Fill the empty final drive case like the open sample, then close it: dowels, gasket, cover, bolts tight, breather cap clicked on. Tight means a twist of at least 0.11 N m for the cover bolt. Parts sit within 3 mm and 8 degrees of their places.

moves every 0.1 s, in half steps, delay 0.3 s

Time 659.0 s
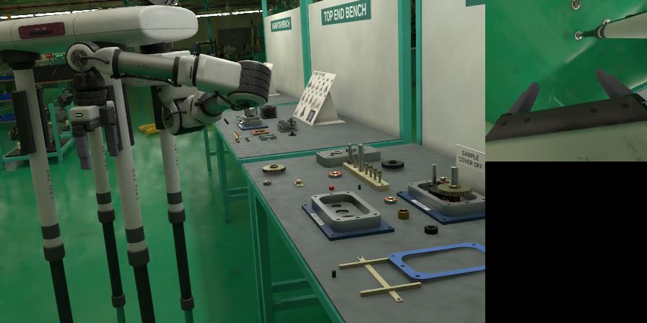C514 R411562530500600500525500597110e498526536

hold
hold
hold
hold
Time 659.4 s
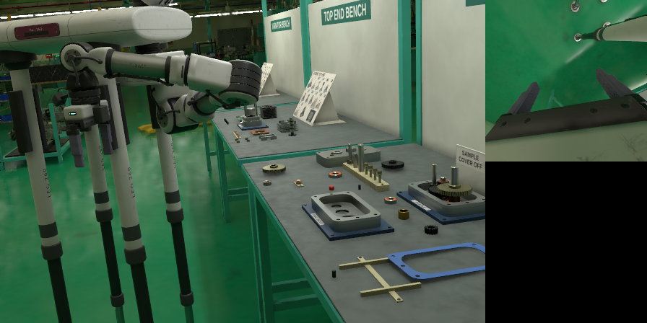C514 R408562533500600500525500597110e495526539

hold
B501499500
B507495500
B517489500
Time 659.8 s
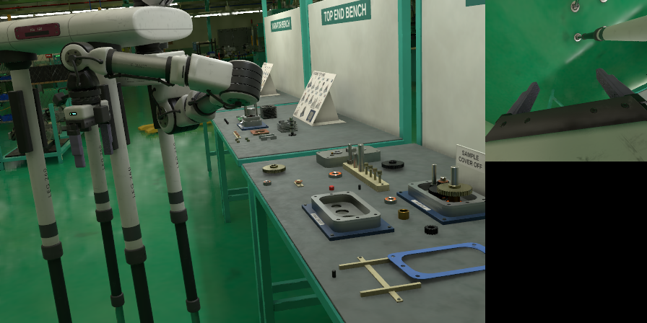C514 R408562533500600500525500597110e496526538

B523486500
B519488500
hold
hold
